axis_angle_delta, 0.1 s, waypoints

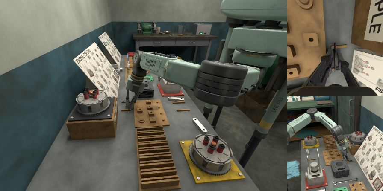R 557 -377 23, 23 -17 -96, 78 -57 28, 13. Base. Camera 903 116 431, -58 -64 -51, -75 67 1

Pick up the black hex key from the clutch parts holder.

position: 0.0 0.0 0.1; gripper: 0.0
base: 0.0 0.0 0.0
